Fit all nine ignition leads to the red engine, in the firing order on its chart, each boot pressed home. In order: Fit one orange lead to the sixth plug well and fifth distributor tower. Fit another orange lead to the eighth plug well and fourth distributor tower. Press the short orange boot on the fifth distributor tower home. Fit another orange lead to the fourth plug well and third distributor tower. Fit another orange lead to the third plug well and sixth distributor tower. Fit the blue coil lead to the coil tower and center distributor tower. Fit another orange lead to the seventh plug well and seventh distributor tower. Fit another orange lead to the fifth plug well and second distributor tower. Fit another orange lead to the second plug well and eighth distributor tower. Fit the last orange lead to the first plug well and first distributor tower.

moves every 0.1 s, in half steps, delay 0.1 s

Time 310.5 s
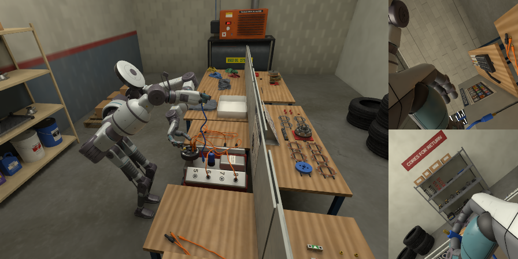C531 R510606500561534572576500435000t524542632i527571634m508555579e365659468 L479683514575512436565500576049t521477653i534407654m509407655e486640673

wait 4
L518512491500510500500t500496500i500502500m500503500
L537522483500522498500t500498500i499500500m500501500
L555534478500530498500t501487498i499506499m499506498
L563538474500534498500t500499500i500501500m500502500
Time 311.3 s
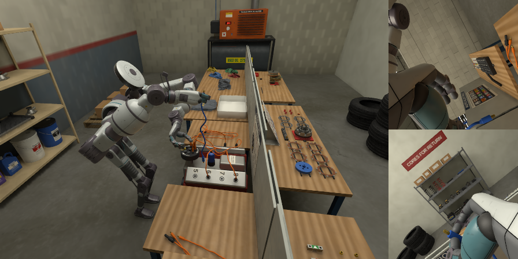C531 R509606500561534572576500435000t524542632i527571634m508555579e365659468 L483686511569512428572499569046t522474653i533408654m509409655e489651676

L567542470500536498500t500499500m500501500
L565540470500534498500t501485497i500507499m500508498
L555536468500530498500t500501500i500500501m500501500
L547526466500522500500t500498500i500501500m500502500
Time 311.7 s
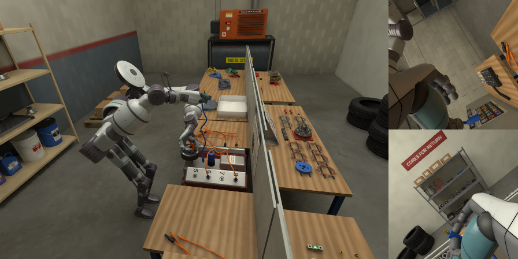C531 R510606500561534572576500435000t524542632i527571634m508555579e365659468 L494693506552512415585498552036t522468653i534411654m509412654e492670677

L535516463500514500500t499510502i500498501m500496502
Rt503511496i503488493 L525506461m500498501
L519502459500502500500
L515498460
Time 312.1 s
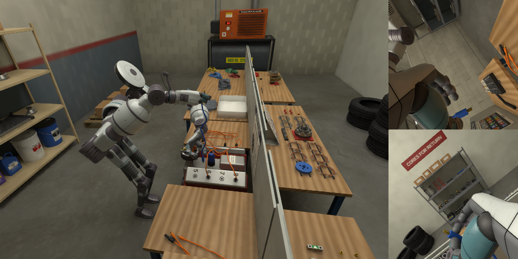C531 R510606500561534572576500435000t524542633i528571634m508555579e365658468 L503698497541512410591498541039t521471653i533412655m509412655e490681666

L509500476
L504502492
hold
hold
